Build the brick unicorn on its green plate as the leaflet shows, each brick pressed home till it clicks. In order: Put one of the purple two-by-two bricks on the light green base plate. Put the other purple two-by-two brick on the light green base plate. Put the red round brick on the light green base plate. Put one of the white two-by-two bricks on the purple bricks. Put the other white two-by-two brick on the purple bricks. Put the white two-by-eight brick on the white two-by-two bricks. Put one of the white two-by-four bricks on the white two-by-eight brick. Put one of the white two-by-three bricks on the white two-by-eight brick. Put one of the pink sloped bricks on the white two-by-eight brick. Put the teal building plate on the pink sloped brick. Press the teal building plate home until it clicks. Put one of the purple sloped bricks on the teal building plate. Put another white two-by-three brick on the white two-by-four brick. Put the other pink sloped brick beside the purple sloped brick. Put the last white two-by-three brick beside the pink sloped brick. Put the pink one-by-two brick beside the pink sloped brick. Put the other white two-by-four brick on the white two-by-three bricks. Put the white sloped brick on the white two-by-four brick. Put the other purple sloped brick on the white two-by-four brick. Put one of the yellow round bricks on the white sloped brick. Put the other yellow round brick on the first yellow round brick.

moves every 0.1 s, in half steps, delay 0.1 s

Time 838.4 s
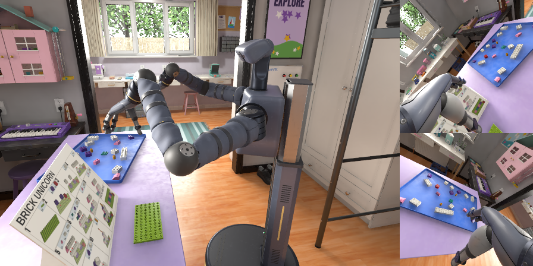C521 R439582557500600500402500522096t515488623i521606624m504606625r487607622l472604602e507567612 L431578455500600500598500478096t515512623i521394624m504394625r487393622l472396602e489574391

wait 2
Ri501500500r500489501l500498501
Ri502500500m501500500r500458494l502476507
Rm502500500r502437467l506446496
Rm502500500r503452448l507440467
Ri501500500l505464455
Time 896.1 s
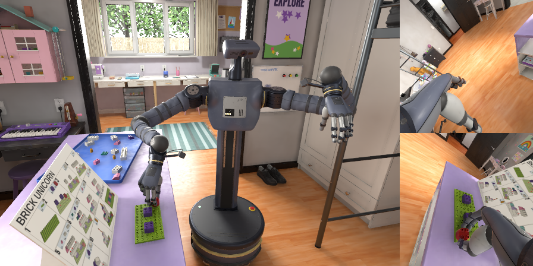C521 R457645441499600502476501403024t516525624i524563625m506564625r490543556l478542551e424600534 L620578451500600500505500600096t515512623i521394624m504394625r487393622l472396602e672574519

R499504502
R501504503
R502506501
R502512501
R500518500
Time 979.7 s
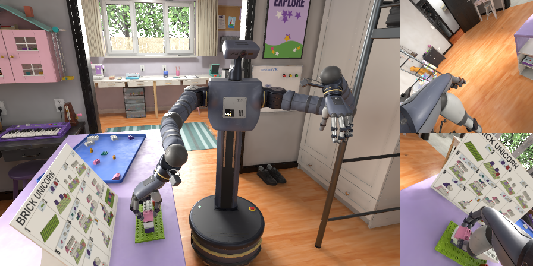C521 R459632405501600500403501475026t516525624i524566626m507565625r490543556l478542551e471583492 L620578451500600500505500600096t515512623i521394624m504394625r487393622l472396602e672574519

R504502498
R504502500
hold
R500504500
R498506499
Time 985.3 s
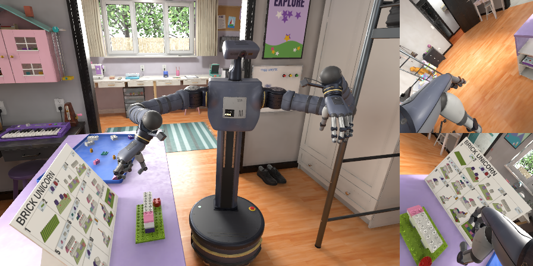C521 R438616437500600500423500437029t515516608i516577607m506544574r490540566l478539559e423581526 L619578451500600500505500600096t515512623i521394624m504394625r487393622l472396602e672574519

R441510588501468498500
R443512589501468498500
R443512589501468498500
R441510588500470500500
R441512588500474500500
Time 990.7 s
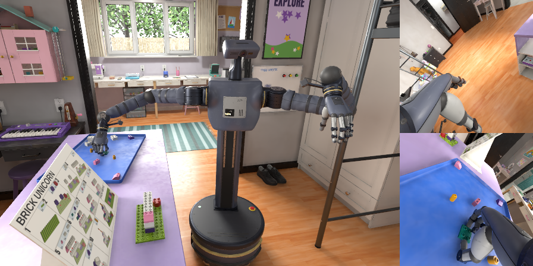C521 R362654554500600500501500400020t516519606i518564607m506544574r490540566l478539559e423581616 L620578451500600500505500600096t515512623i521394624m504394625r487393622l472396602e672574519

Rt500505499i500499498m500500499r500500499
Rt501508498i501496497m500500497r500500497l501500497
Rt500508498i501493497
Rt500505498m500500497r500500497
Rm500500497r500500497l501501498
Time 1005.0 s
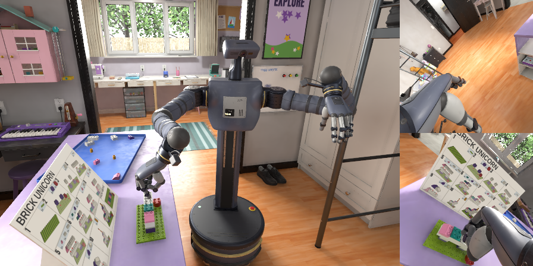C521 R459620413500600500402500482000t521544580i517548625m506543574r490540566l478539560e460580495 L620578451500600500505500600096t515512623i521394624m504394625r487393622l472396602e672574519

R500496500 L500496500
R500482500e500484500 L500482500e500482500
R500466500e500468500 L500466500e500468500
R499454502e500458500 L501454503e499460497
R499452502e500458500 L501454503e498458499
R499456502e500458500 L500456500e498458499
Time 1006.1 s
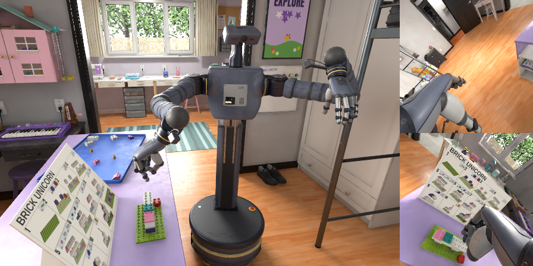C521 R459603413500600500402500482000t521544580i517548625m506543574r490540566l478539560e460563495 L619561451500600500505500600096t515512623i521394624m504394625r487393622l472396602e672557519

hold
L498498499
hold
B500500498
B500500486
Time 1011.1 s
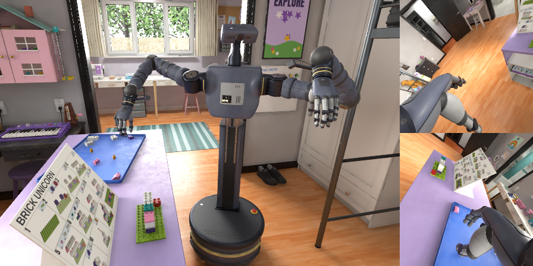C521 R407610535500600500479500402050t515514625i523580626m506579625r490540566l479539560e428530629 L599561442500600500519500598096t515512623i521394624m504394625r487393622l472396602e661556502

R475522591500466500500e540558556
R474526597500464500500
R475528598500462500500
R474528597502462501500
R474528597502464501500
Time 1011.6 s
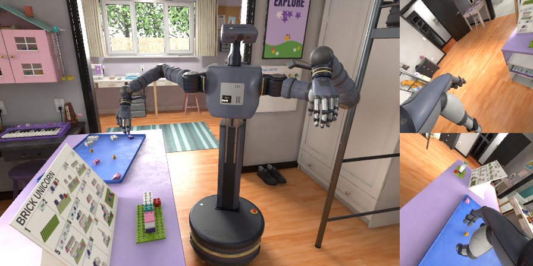C521 R400617560500600499511499401050t515514625i523580626m506579625r490540566l479539560e440545644 L599561442500600500519500598096t515512623i521394624m504394625r487393622l472396602e661556502

R473528599503464499500
R471528598503462499500
R471528598502464501500
R471528598502464501500
R471530598504464500500
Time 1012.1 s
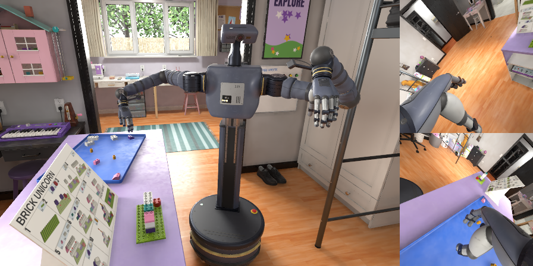C521 R393624587500600498544499410050t515514625i523580626m506579625r490540566l479539560e443554647 L599561442500600500519500598096t515512623i521394624m504394625r487393622l472396602e661556502

R471536593504464500500
R475544584502468501500
R481548564502476501500
R488544542504484500500
R493534519
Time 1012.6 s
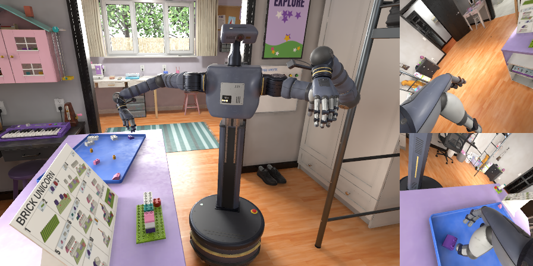C521 R386636611500600498568499427050t515514625i523580626m506579625r490540566l479539560e437561642 L599560442500600500519500598096t515512623i521394624m504394625r487393622l472396602e661556502

R497524505
R498514499
R500508500
hold
hold
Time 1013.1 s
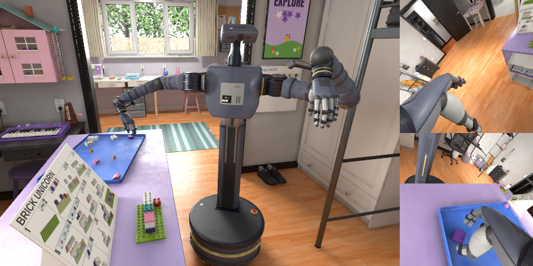C521 R385642613500600500571500429050t515514625i523580626m506579625r490540566l479539560e435564640 L599561442500600500519500598096t515512623i521394624m504394625r487393622l472396602e661556502

hold
R497516501500504500500t500505500i500495500m500495500
R496530502499508502500
R496530502t500505500i500495500m500495500
R499522502500502500500t500505500i500495500m500495500
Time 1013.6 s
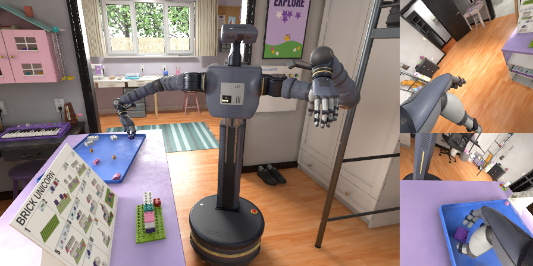C521 R385646614500600500568500427042t515518625i523575626m506575625r490540566l479539560e435566640 L599561442500600500519500598096t515512623i521394624m504394625r487393622l472396602e661556502

R500510500t500504500i500495500m500495500
R500502500t500504500i500495500m500495500
Rt500505500i500494500m500495500
Rt500505500i500494500m500495500
Rt500501500i500499500m500499500
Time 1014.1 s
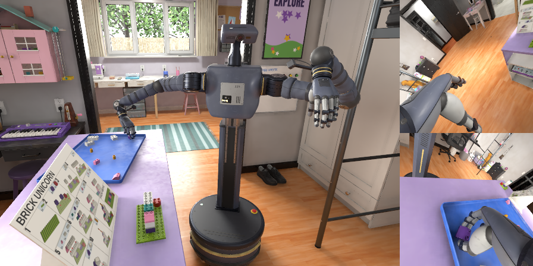C521 R385648614500600500568500427030t515524625i523568626m506568625r490540566l479539560e435568639 L599561442500600500519500598096t515512623i521394624m504394625r487393622l472396602e661556502

R500500500t501511497i500496498m500496498r500500498l500500499
Rt502521494i499491497m500492496r500500497l500500497
Rt502527491i498487496m499488495r500500497l501500497
R500492500t502525492r500500497l501501497
R500480500t502525492i498486496m499487495r500500497
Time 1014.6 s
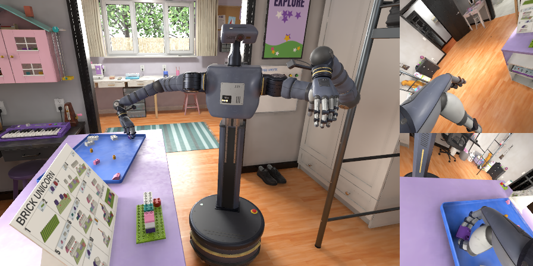C521 R385648614500600500568500427026t515526624i523567625m506567625r490540563l479539557e435568639 L599561442500600500519500598096t515512623i521394624m504394625r487393622l472396602e661556502

R500466500r500500497l500500498
R500460500r500500497l500500498e502472508
R500466500
R500478500r500501497l500501498
R501490498
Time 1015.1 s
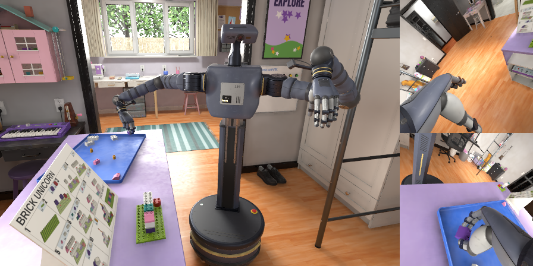C521 R385639614500600500568500427026t515526624i523567625m506567625r490540559l479540554e436562641 L599561442500600500519500598096t515512623i521394624m504394625r487393622l472396602e661556502

hold
Rm500488496r499501498l500501498
hold
hold
hold
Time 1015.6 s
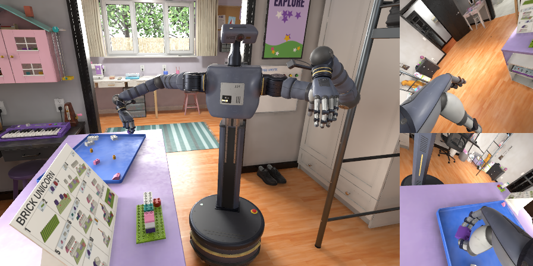C521 R385639614500600500568500427026t515526624i523567625m506567625r490542556l478542551e436562641 L599561442500600500519500598096t515512623i521394624m504394625r487393622l472396602e661556502

R499500502
hold
hold
hold
R506486487500502500500
R511472471500504500500
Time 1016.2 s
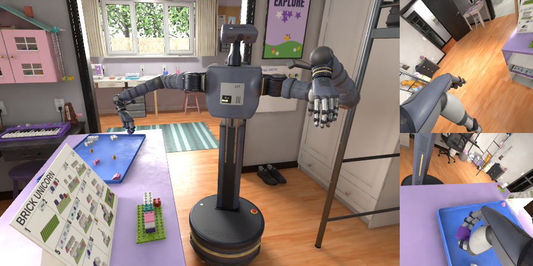C521 R385638613500600500568500427026t515526624i523567625m506567625r490542556l478542551e436562641 L599561442500600500519500598096t515512623i521394624m504394625r487393622l472396602e661556502

R523468446500508500500
R533472419500512500500
R537478405500514500500
R536484402500516500500
R536488402500516500500
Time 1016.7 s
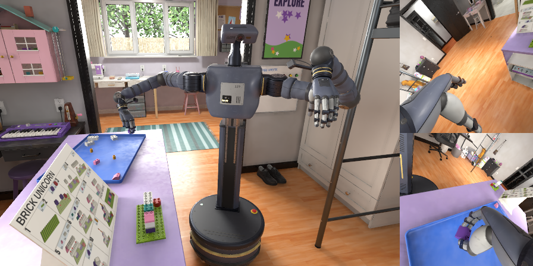C521 R392631594500600501560501420026t515526624i523567625m506567625r490542556l478542551e439557644 L599561442500600500519500598096t515512623i521394624m504394625r487393622l472396602e661556502

R537488401498516499500
R539486399497516501500
R537486401499516502500
R537486401500516500500
R537486401498516499500
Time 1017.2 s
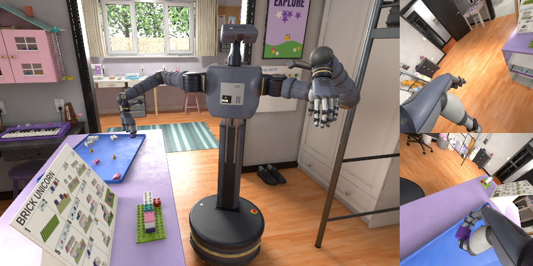C521 R403628566499600501547501412026t515526624i523567625m506567625r490542556l478542551e437555642 L599561442500600500519500598096t515512623i521394624m504394625r487393622l472396602e661556502

R537488401498516499500
R537488401499516502500
R539486402499518502500
R539488402500522500500
R536488402500524500500
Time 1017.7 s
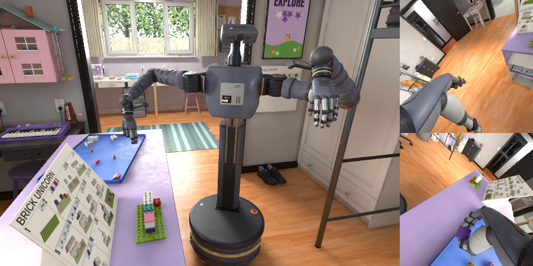C521 R413624538499600501532501405026t515526624i523567625m506567625r490542556l478542551e426550632 L599561442500600500519500598096t515512623i521394624m504394625r487393622l472396602e661556502

R537488401497526501500
R539488402497528501500
R539490402500532500500
R539490402500534500500
R537490401497536501500
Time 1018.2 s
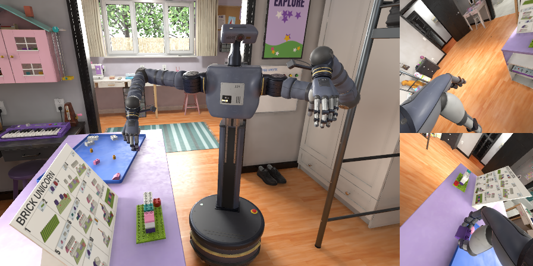C521 R423621510499600502506502400026t515526624i523567625m506567625r490542556l478542551e414548612 L599561442500600500519500598096t515512623i521394624m504394625r487393622l472396602e661556502

R535490404497538501500
R533490407499540502500
R532490413499540502500
R529492417500538500500
R530494420500538500500e506514387
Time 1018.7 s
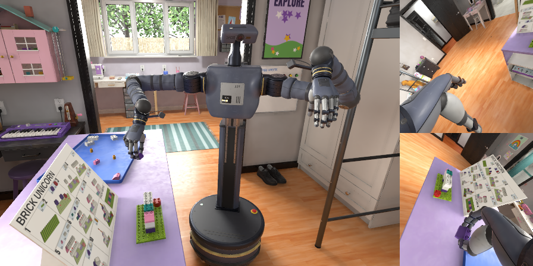C521 R433619484499600501470500404026t515526624i523567625m506567625r490542556l478542551e408555583 L599561442500600500519500598096t515512623i521394624m504394625r487393622l472396602e661556502

R530494420499538502500e515508384
R530492420499538502500
R532492421500536500500
R532492421500536500500
R531494422499538502500
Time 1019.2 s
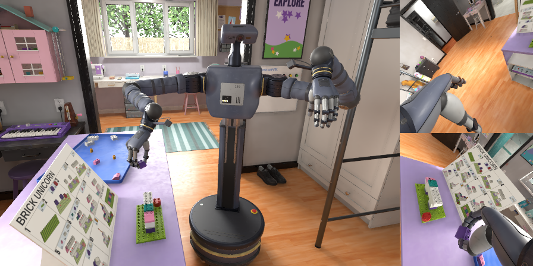C521 R441617462500600501439501421026t515526624i523567625m506567625r490542556l478542551e412559553 L599561442500600500519500598096t515512623i521394624m504394625r487393622l472396602e661557502

R531494422501538503500
R532494421501536503500
R533494419499536502500
R530494420499536502500e580496411
R530498420499536502500t501525492i499487497m500488495r500501500
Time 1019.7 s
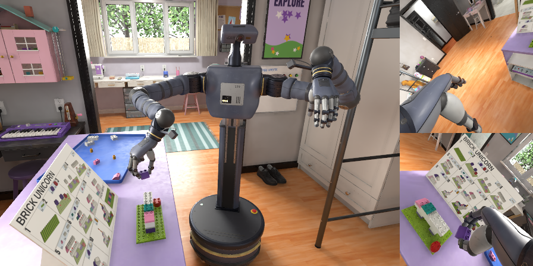C521 R450615439500600502415500448026t515526624i523567625m506567625r490542556l478542551e429562525 L599561442500600500519500598096t515512623i521394624m504394625r487393622l472396602e661557502

R528506423499536502500
R525526435499530502500
R520542451499524502500
R509542475
R502534494
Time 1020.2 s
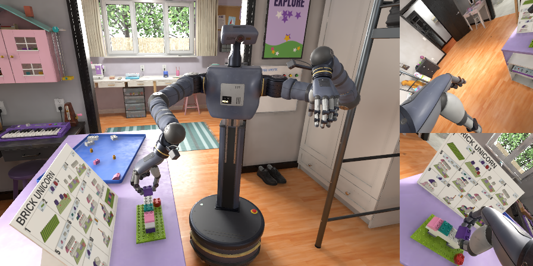C521 R456621422499600502403500474026t514526624i524566626m507567625r490543556l478542551e455564505 L599561442500600500519500598096t515512623i521394624m504394625r487393622l472396602e661557501

R497524501498500499500
R497516501498500499500
hold
R500504500
hold
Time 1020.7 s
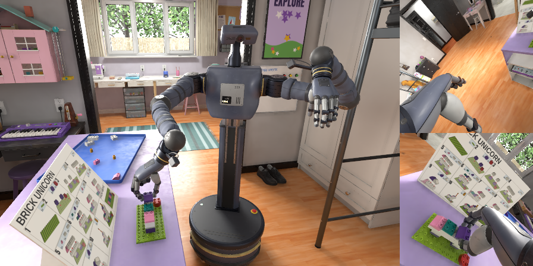C521 R456626421499600501403500474026t514526624i524566626m507567625r490543556l478542551e457567505 L599561442500600500519500598096t515512623i521394624m504394625r487393622l472396602e661557501

R499500502t503525492m499487495
hold
hold
R499502497499502502500
R499504494498504503500
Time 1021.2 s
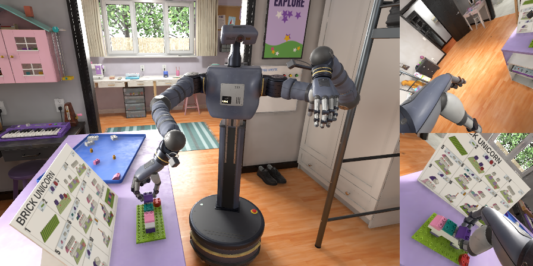C521 R456626421499600501403499474026t515526624i524566626m507567625r490543556l478542551e457567505 L599561442500600500519500598096t515512623i521394624m504394625r487393622l472396602e661557501

R500506496
R499504497
R499504497
hold
R501502498
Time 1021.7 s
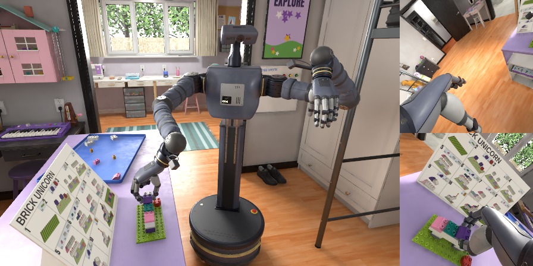C521 R456627420498600500403498476026t515526624i524566626m507567625r490543556l478542551e460568504 L599561442500600500519500598096t515512623i521394624m504394625r487393622l472396602e661557501

R498502499
R499502502t504525492i498487496
R501502503
hold
R502504501
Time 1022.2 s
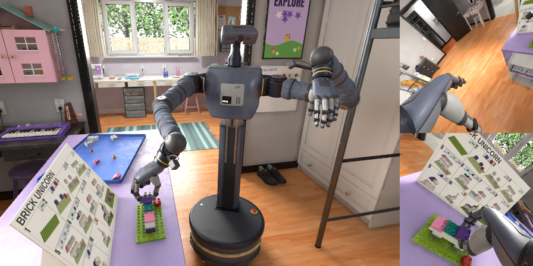C521 R456627420498600500403498476026t516526624i523567626m506566625r490543556l478542551e459568504 L599561442500600500519500598096t515512623i521394624m504394625r487393622l472396602e661557501

hold
R500506500
R500512500
R500518500
R500522500
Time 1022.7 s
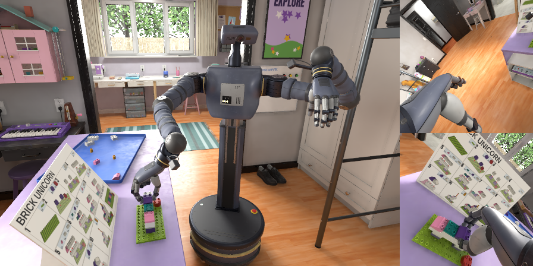C521 R456628420498600500403498476026t515526624i523566626m507566625r490543556l478542551e460568504 L599560442500600500519500598096t515512623i521394624m504394625r487393622l472396602e661557501

R499522502
R499518502
hold
R498508499
R499502502
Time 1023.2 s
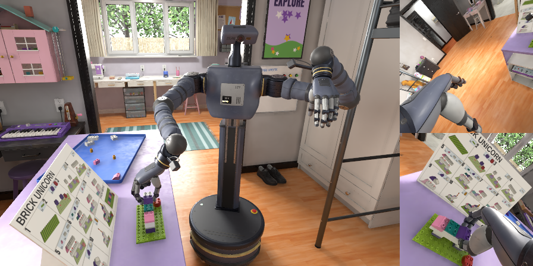C521 R456629420498600500403498476026t515526624i524566625m507566625r490543556l478542551e460569504 L599560442500600500519500598096t515512623i521394624m504394625r487393622l472396602e661557502

R499500502
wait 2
R500500500t502520494i499490497m499491496
Rt501507499i500497499m500497499
R500498500t500499500i500501500m500501500
Rt500498500i500502500m500502500
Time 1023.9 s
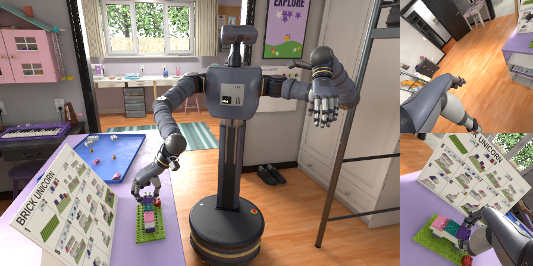C521 R456629420498600500403498476026t515525624i524567626m506567625r490543556l478542551e460569504 L599560442500600500519500598096t515512623i521394624m504394625r487393622l472396602e661557501

R498496499t500497500i500503500m500503500
R500490500t500496500i500504500m500504500e500488500
R500474500t500490500i500511500m500510500r500500503l500498504
R496458507t500492500i500509500m500509500r500499504l500499503
R478450531500502500500r500498507l501498505
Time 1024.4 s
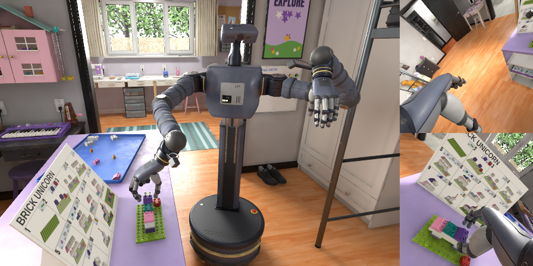C521 R456624420498600500403498476045t515516625i524577626m506576625r490542558l478540553e459566504 L599561442500600500519500598096t515512623i521394624m504394625r487393622l472396602e661556502

R455452556500504500500t500499500r500499504l501500503
R438472574499506497500r500501503l500500503
R432490585499508497500r500500502l500500502e405494567
R430502588501508498500r500500502e414492568
R432506587503506499500l501500501
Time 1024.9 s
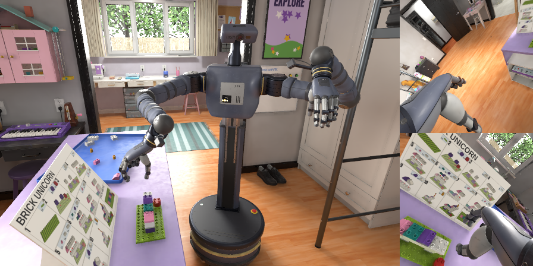C521 R442616438498600499402498481051t515514625i524580626m506580625r490541564l478540558e438562516 L599560442500600500519500598096t515512623i521394624m504394625r487393622l472396602e661556502

R432506587503506499500r500499501l501500501
R431506586501506498500r500499501
R431506586500506500500r500499501l500499501
R432506587500508500500
R433506586501508498500
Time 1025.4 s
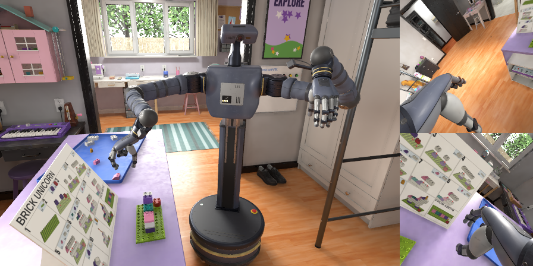C521 R423618462498600499401498486051t515514625i524580626m506580625r490540566l479539559e419562538 L599560442500600500519500598096t515512623i521394624m504394625r487393622l472396602e661557502

R433506586503506499500e463488588
R432506585502508501500e468480587
R433506586500508500500
R433506586501508498500
R432506585500510500500
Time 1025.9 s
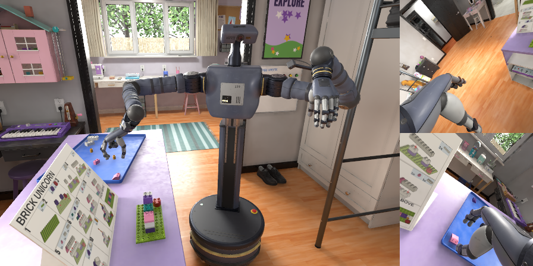C521 R405620487499600500400499493051t515514625i524580626m506580625r490540566l478539560e409559563 L599561442500600500519500598096t515512623i521394624m504394625r487393622l472396602e661557502

R432508585500512500500
R433508586500512500500
R433508586500514500500
R433508586500514500500
R433508586500516500500
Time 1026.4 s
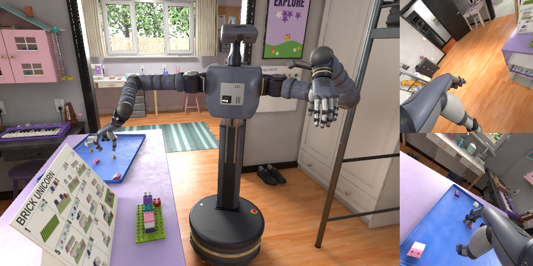C521 R388622508499600500400499504051t515514625i524580626m506580625r490540566l478539560e408555586 L599561442500600500519500598096t515512623i521394624m504394625r487393622l472396602e661557502

R433508586501518498500
R433510586501518498500
R432510585500518500500
R432510585499518502500
R433510586500520500500
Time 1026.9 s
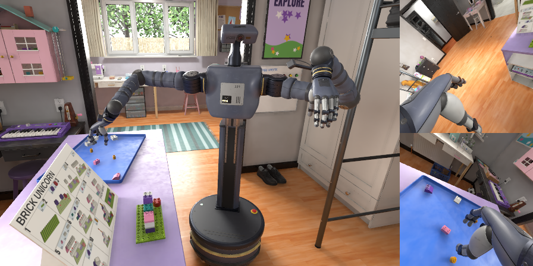C521 R367625535500600500402500522051t515514625i524580626m506580625r490540566l478539560e411550602 L599561442500600500519500598096t515512623i521394624m504394625r487393622l472396602e661557502

R433510586500520500500e509496530
R433510586500520500500
R433510586500520500500
R433510586502520501500
R433510586502518501500
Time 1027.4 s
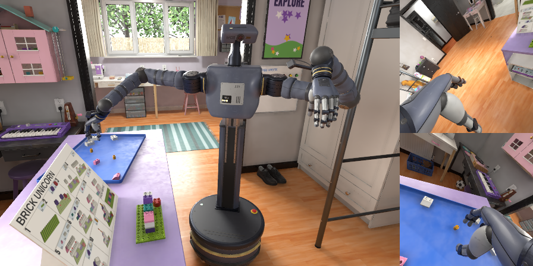C521 R349628559500600500408500540051t515514625i524580626m506580625r490540566l478539560e414547610 L599561442500600500519500598096t515512623i521394624m504394625r487393622l472396602e661556502

R435510584500520500500
R435514584500520500500
R437522581499518502500
R448534566501516503500
R461542546502512501500
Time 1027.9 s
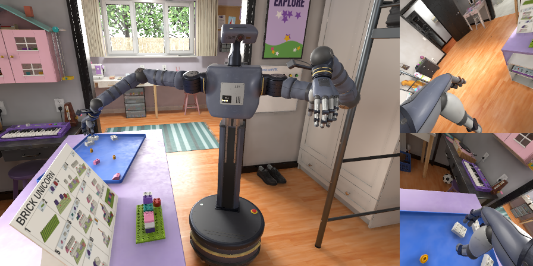C521 R331633582500600499417500556051t515514625i524580626m506580625r490540566l478539560e413548609 L599561442500600500519500598096t515512623i521394624m504394625r487393622l472396602e661556502

R479536525
R493526507
R500516500
R503512499
hold
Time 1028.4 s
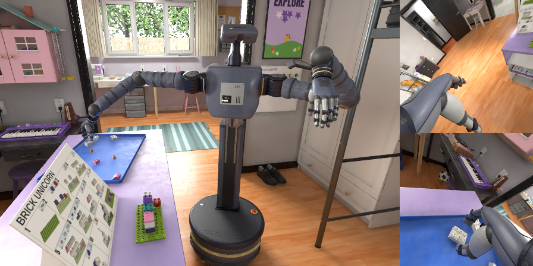C521 R327640587500600500419500559051t515514625i524580626m506580625r490540566l478539560e411551602 L599561442500600500519500598096t515512623i521394624m504394625r487393622l472396602e661556502

hold
hold
hold
R500516500t500505500i500495500m500495500
R500532500
R499532497t500505500i500494500m500495500
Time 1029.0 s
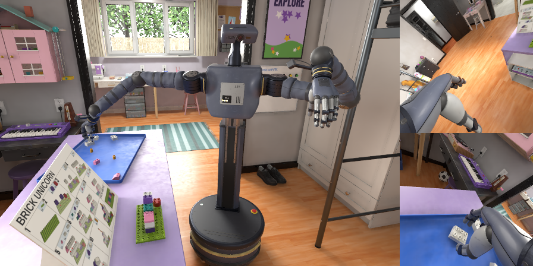C521 R327641587500600500419500559050t515514625i524579626m506579625r490540566l478539560e410552601 L599561442500600500519500598096t515512623i521394624m504394625r487393622l472396602e661556502

R498522499t500504500i500494500m500495500
R500510500t500504500i500494500m500495500
Rt500504500i500494500m500495500
Rt500505500i500494500m500495500
Rt500505500i500494500m500495500
